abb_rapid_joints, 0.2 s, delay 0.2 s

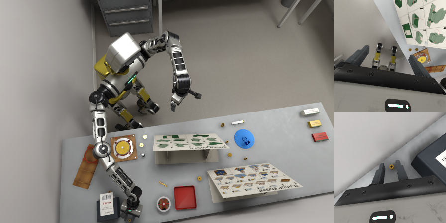R joints 91 48 -118 41 65 -58 82, 580 -637 54, 22 -67 -71, -95 -31 0, 30. L joints 142 1 -123 57 -32 99 -135, 450 18 363, 0 0 -100, 0 -100 0, 110. Torso joints 348. Base. Camera 639 -383 1329, -20 30 -93, 81 59 2
T_ROB_R: MoveAbsJ [91.5,47.9,-118.2,41.5,64.6,-58.3,82.3], vmax, fine, tool0;
T_ROB_R: g_MoveTo 30.4;
T_ROB_L: MoveAbsJ [142.0,0.8,-123.0,57.0,-31.9,98.9,-135.2], vmax, fine, tool0;
T_ROB_L: g_MoveTo 110.0;
Set_torso [348.4];
Set_base [0.0,0.0,0.0];

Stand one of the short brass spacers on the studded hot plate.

T_ROB_R: MoveAbsJ [90.7,47.7,-118.0,41.0,64.6,-57.8,82.4], vmax, fine, tool0;
T_ROB_L: MoveAbsJ [142.0,0.7,-123.0,56.9,-31.9,98.9,-135.2], vmax, fine, tool0;
Set_base [0.0,-0.1,0.0];
